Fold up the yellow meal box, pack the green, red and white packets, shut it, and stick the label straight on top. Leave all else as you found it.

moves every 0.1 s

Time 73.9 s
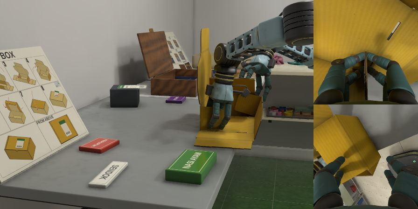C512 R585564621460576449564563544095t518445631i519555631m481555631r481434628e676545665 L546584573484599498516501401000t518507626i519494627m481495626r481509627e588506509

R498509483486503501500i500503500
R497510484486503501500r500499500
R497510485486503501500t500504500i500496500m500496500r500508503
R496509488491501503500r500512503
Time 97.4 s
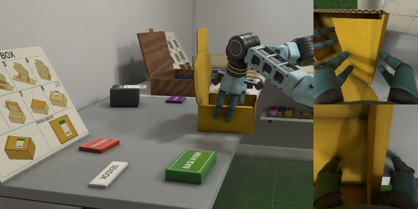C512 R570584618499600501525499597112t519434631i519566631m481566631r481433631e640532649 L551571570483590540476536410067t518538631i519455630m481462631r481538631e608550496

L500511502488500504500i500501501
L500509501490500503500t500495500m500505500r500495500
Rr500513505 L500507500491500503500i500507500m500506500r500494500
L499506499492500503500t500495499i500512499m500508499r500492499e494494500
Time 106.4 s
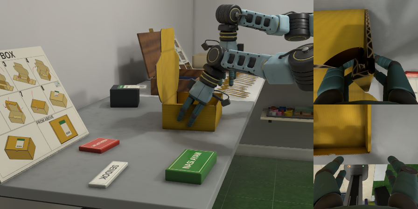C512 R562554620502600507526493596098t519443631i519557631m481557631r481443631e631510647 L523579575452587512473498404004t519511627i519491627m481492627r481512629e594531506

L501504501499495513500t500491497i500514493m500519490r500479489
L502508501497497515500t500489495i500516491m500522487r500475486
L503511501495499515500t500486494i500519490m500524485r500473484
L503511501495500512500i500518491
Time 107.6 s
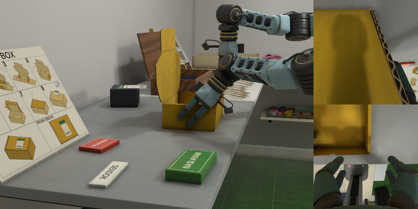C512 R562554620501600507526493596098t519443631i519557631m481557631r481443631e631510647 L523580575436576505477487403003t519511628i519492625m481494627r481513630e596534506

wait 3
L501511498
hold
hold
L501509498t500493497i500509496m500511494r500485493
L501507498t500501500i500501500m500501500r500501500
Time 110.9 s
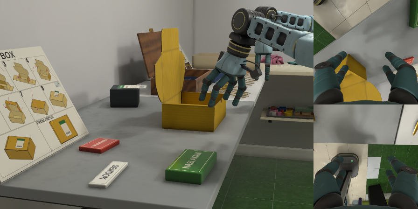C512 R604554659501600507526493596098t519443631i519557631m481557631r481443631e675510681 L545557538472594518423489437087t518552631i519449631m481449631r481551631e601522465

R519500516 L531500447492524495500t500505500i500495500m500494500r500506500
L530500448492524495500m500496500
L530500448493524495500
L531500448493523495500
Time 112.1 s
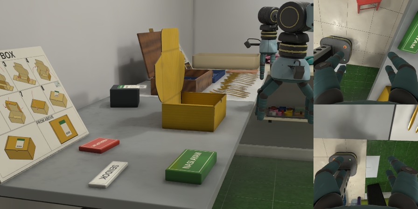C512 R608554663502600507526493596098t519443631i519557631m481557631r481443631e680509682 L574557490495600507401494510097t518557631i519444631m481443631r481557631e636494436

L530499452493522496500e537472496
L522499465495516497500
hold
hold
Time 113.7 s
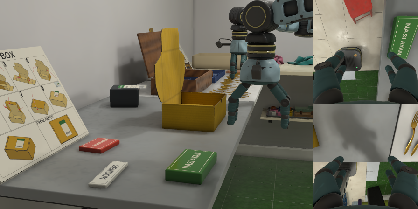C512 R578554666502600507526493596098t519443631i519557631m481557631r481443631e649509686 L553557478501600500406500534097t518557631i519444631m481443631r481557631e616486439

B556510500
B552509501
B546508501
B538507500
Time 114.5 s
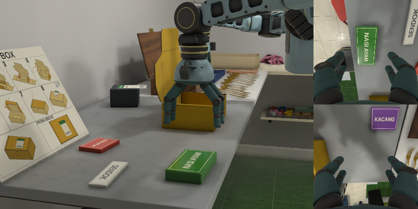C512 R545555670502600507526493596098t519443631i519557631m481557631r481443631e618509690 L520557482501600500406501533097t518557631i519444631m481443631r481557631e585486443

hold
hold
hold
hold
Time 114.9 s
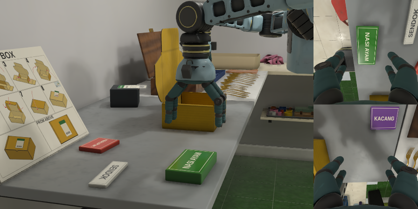C512 R546554670502600507526493596098t519443631i519557631m481557631r481443631e617509690 L521557482500600500406500533097t518557631i519444631m481443631r481557631e585486443

hold
hold
L501514500
L500529501
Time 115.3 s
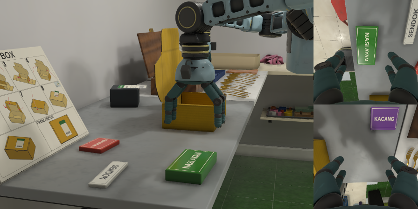C512 R546554670502600507526493596098t519443631i519557631m481557631r481443631e617509690 L521557482500600500406500533097t518557631i519444631m481443631r481557631e585486443

L500541501
L500544501500501501500
L501546501
L501546500
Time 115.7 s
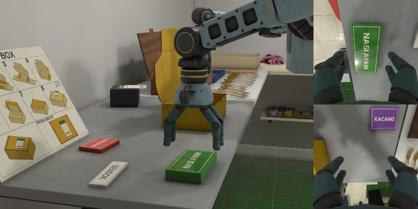C512 R546555670502600507526493596098t519443631i519557631m481557631r481443631e617509690 L520572482501600500406500534097t518557631i519444631m481443631r481557631e580489443

L502539500
L501529500
L501516500
hold
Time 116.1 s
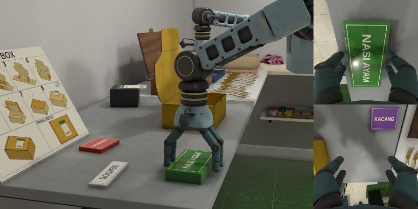C512 R546554670502600507526493596098t519443631i519557631m481557631r481443631e617509690 L521583482500600500406500534097t518557631i519444631m481443631r481557631e577493443

hold
Lt500495500i500505500m500506500r500495500
Lt500489500i500511500m500512500r500489500
Lt500489500r500489500
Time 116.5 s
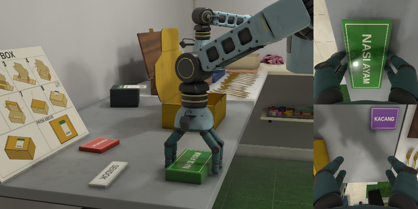C512 R546554670502600507526493596098t519443631i519557631m481557631r481443631e617509690 L521583482500600500406500534088t518552632i519448632m481448631r481553631e577493443

Lt500489500i500511500m500511500r500489500
Lt500501500i500499500m500501500r500501500
Lt500497500i500507500m500507500r500494500
Lt500491500i500515500m500516500r500485500
Lt500486499i500521499m500521499r500479499
L501499500
L501494500t500488500
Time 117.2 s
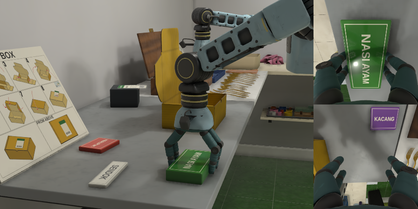C512 R546555670502600507526493596098t519443631i519557631m481557631r481443631e617509690 L521583482500600500406500534074t519545631i519455631m481455631r481546631e577493443

L501486500
L501472500
L501462500
L501467500
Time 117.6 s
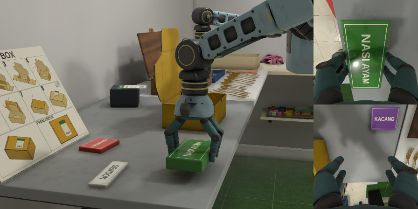C512 R546554670502600507526493596098t519443631i519557631m481557631r481443631e617509690 L521575482500600500406499534074t519545631i519455631m481455631r481546631e579490443

hold
hold
hold
hold
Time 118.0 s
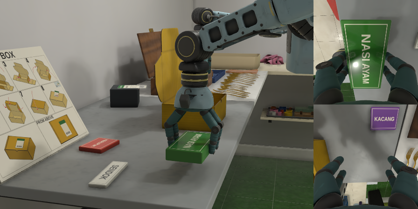C512 R546554670502600507526493596098t519443631i519557631m481557631r481443631e617509690 L521572482500600500406500534074t519545631i519455631m481455631r481546631e580489443

hold
L504494522
L505489544
L507485561
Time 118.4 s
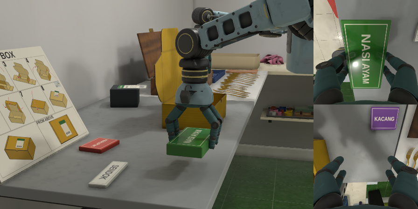C512 R546554670502600507526493596098t519443631i519557631m481557631r481443631e617509690 L521570490500600500406500534074t519545631i519455631m481455631r481546631e578490443

L507484567
L507484568
L507484568
L508484568e449548531
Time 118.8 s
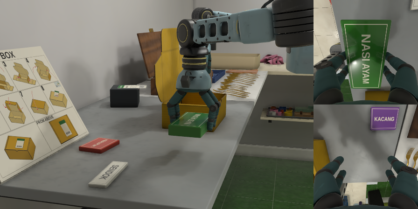C512 R546554670502600507526493596098t519443631i519557631m481557631r481443631e617509690 L523565513500600500406500534074t519545631i519455631m481455631r481546631e566503447

L508484568e447545540
L507484569e447541548
L507484569500500500500e448535557
L508485569e451524561
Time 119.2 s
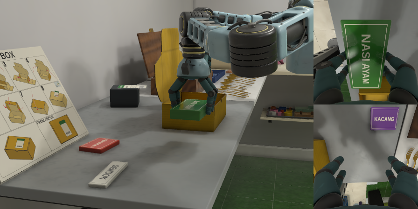C512 R546554670502600507526493596098t519443631i519557631m481557631r481443631e618509690 L524561533500600499406500534074t519545631i519455631m481455631r481546631e548518461

L509486569e455509560
L510489569501500500500e459493560
L510492569501499500500e464487562
L511496569e470484563
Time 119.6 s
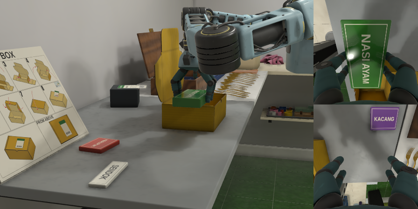C512 R546555671502600507526493596098t519443631i519557631m481557631r481443631e618509690 L527557558500600499406501533074t519545631i519455631m481455631r481546631e534519482

L511499569e476485565
L511500569501499501500
L512500568
L512500568
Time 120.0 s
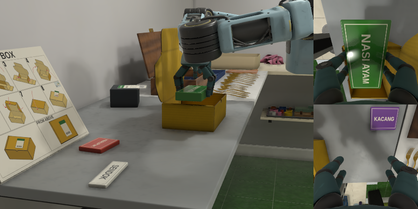C512 R546555671502600507526493596098t519443631i519557631m481557631r481443631e618509690 L530558579500600498405501532074t519545631i519455631m481455631r481546631e527515504

L512502566502499500500
L510512557
L508523544
L504535527
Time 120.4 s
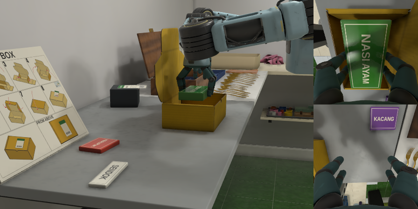C512 R546555671502600507526493596098t519443631i519557631m481557631r481443631e618509690 L533562600500600499405501532074t519545631i519455631m481455631r481546631e528515523

L502542512
L500546503
L500545499
L500538498
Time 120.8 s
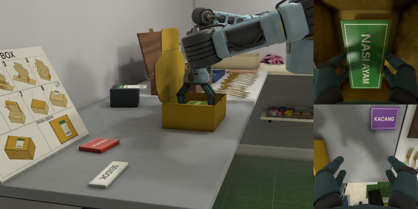C512 R546555671502600507526493596098t519443631i519557631m481557631r481443631e618509690 L533577602500600499405500531074t519545631i519455631m481455631r481546631e530521526

L500528498t500491500i500514500m500515500r500486500
L500516498t500497500i500505500m500505500r500495500
Lt500501500i500499500m500499500r500501500
Lt500503500i500497500m500497500r500503500
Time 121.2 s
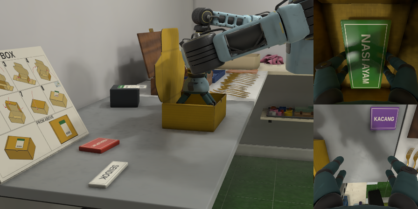C512 R546555671502600507526493596098t519443631i519557631m481557631r481443631e618509690 L533583602500600500405500532076t519546631i519453631m481454631r481547631e531524525

Lt500505500i500495500m500495500r500505500
Lt500508500i500492500m500492500r500508500
Lt500506500i500494500m500494500r500505500
Lt500503500i500497500
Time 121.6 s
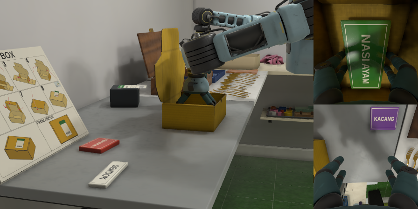C512 R546555671502600507526493596098t519443631i519557631m481557631r481443631e618509690 L533583602500600500405500532091t518554631i519446632m481446631r481553631e531524525

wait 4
L501499498
hold
hold
L500500498
hold
hold
hold
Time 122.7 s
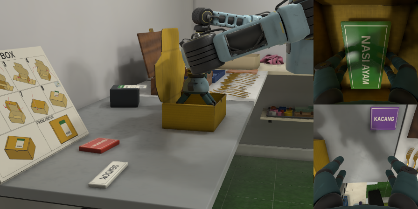C512 R546555671502600507526493596098t519443631i519557631m481557631r481443631e618509690 L533583602500600500405500532091t518554631i519446632m481446631r481553631e531524525

L501476499
L501453499
L500437496
L499437489i500499500
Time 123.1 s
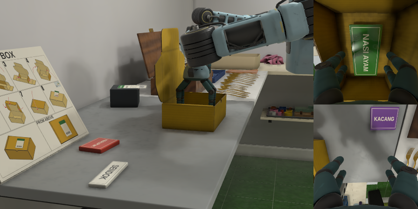C512 R546555671502600507526493596098t519443631i519557631m481557631r481443631e618509690 L533569601500600501405500531091t518554631i519446632m481446631r481553631e529520525

L497451473t500496501i500505501m500506501r500494501
L494468455t500498500i500502500m500502500r500498500
L492483440t500495501i500507501m500507501r500493501
L490492431t500500499i500500499m500499499r500501499
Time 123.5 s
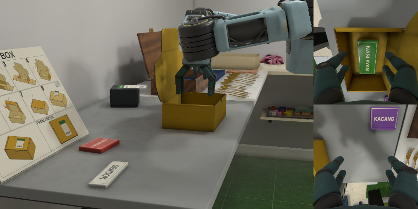C512 R546555671502600507526493596098t519443631i519557631m481557631r481443631e618509690 L531558587499600501405499531084t518551632i519450632m481450632r481549632e527515514

L490496427t500496500i500505500m500506500r500495500
L490497426t500501499i500498499m500497499r500503499
L489498427498501500500
L486499430
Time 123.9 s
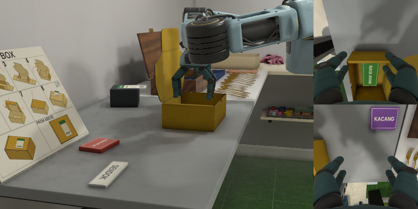C512 R546555671502600507526493596098t519443631i519557631m481557631r481443631e618509690 L528557564499600501405499532084t518551631i519450631m481449631r481550631e529514491

L474503440m500498500
L461507451499502499500t500501500
L447511462499503499500i500499500
L439513470499503500500
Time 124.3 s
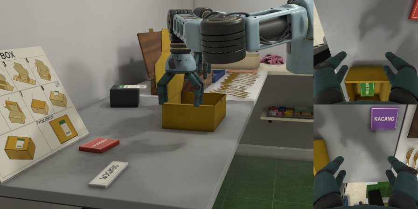C512 R546554671502600507526493596098t519443631i519557631m481557631r481443631e618509690 L514560548501600500406501534086t518552631i519449631m481448631r481551631e535513476

L435514474499503501500
L433515476500503501500
L433515476500503501500
L433516476500503502500
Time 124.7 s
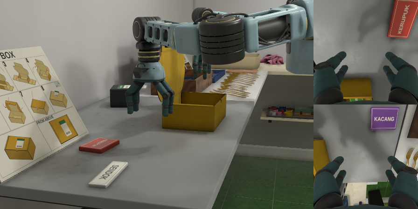C512 R546555671502600507526493596098t519443631i519557631m481557631r481443631e618509690 L493565540502600500407501537087t518552631i519448631m481448631r481551631e535513476

L432515476500503502500
L432515476500503502500
L432515476500503502500
L436515478499503502500
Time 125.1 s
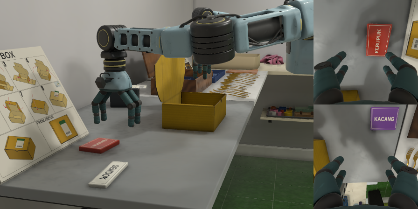C512 R546555671502600507526493596098t519443631i519557631m481557631r481443631e618509690 L470570533502600501409501541087t518552631i519448631m481448631r481551631e531514484

L455511484
L476505491
hold
hold
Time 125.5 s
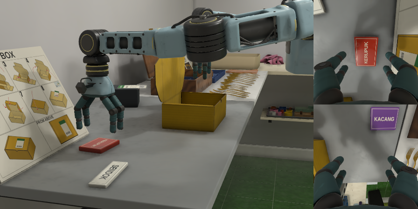C512 R546555671502600507526493596098t519443631i519557631m481557631r481443631e618509690 L461572530501600500409501542087t518552631i519448631m481448631r481551631e528513493

hold
hold
L501517500
L501532500
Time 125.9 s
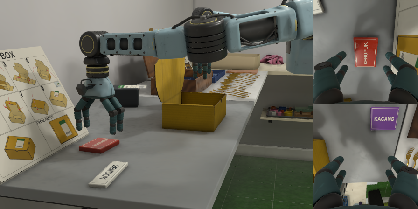C512 R546555671502600507526493596098t519443631i519557631m481557631r481443631e618509690 L461574530500600500409500542087t518552631i519448631m481448631r481551631e528514493

L502536499
L502528500
L502516499
hold
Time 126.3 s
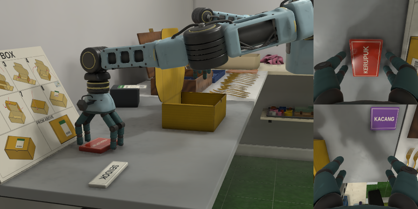C512 R546555671502600507526493596098t519443631i519557631m481557631r481443631e618509690 L461583530500600500409501542087t518552631i519448631m481448631r481551631e529518494

L501502499
Lt500493500i500506500m500505500r500494500
L501500500t500487500i500512500m500512500r500488500
Lt500487500r500488500
